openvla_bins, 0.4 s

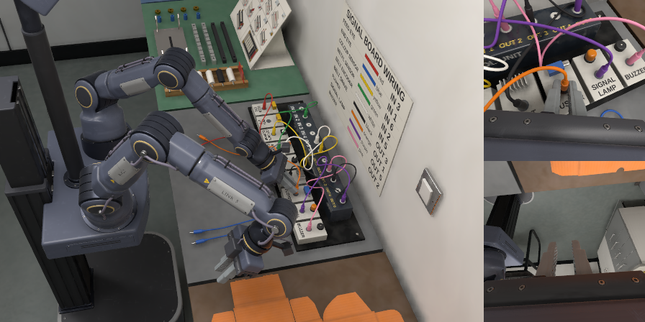R -47 264 1223, -58 64 51, 21 72 -66, 22. L 165 84 1648, 67 63 41, -26 70 -66, 11. Base. Camera 1328, 3 -68 -73

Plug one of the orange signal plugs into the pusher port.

128 128 128 128 128 128 50 128 134 134 128 128 128 0 128 128 128
